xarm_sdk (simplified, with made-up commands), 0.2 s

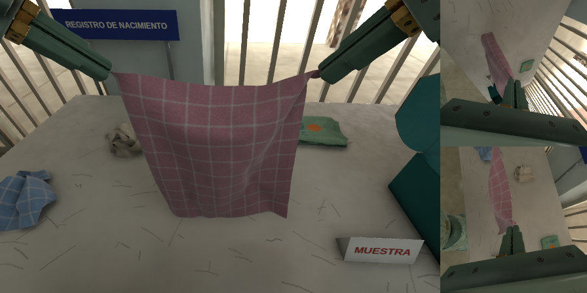R 457 -111 336, 30 48 -82, 94 0 34, 1. L 453 160 334, 38 -55 -74, 83 -15 54, 2. Base. Head 3 42. Camera 220 4 426, 74 4 -67, 5 -100 0
right.set_servo_cartesian([456.6, -111.1, 336.2, 157.4, -27.0, 100.6])
right.set_gripper_position(11)
left.set_servo_cartesian([453.5, 160.5, 333.8, 144.0, 23.1, 63.6])
left.set_gripper_position(12)
base.move(0.0, 0.0, 0.0)
head.move(3.0, 42.0)

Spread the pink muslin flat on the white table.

right.set_servo_cartesian([483.4, -109.8, 338.1, 154.9, -25.6, 101.5])
right.set_gripper_position(3)
left.set_servo_cartesian([481.0, 160.9, 334.8, 142.3, 19.1, 60.4])
left.set_gripper_position(0)
base.move(0.0, 0.1, 0.0)
